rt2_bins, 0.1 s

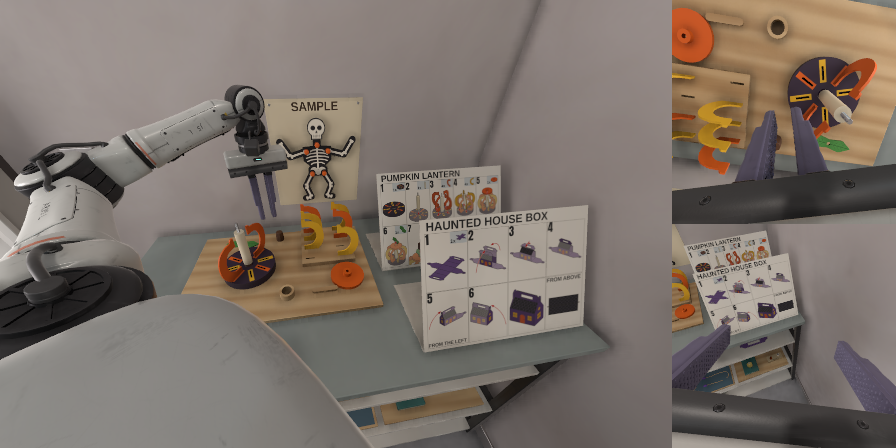R 310 -353 512, 69 46 -57, 48 -87 -12, 128. L 335 558 212, -1 -1 -100, -96 29 0, 19. Base. Head 47 36. Camera 129 64 537, 55 60 -58, 74 -68 0

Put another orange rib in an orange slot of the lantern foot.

0 128 128 128 128 128 128 0 147 124 127 128 128 153 218 128 128 128 128 128
